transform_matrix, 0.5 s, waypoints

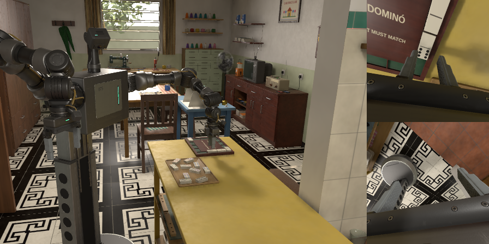R 352 -540 345, 0 0 -100, 0 -100 0, 110. L 531 459 63, 0 0 -100, 68 -73 0, 38. Base. Camera 1114 -1291 734, -39 88 -28, 91 41 2
right matrix: 1.000 0.001 -0.001 0.352 0.001 -1.000 0.000 -0.540 -0.001 0.000 -1.000 0.345; gripper: 0.110
left matrix: 0.731 0.683 0.001 0.531 0.683 -0.731 0.000 0.459 0.001 0.000 -1.000 0.063; gripper: 0.038
base: 0.000 0.000 0.000

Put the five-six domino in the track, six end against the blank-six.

right matrix: 1.000 0.001 -0.001 0.353 0.001 -1.000 0.000 -0.540 -0.001 0.000 -1.000 0.344
left matrix: 0.022 1.000 0.000 0.535 1.000 -0.022 0.001 0.363 0.001 0.000 -1.000 0.073
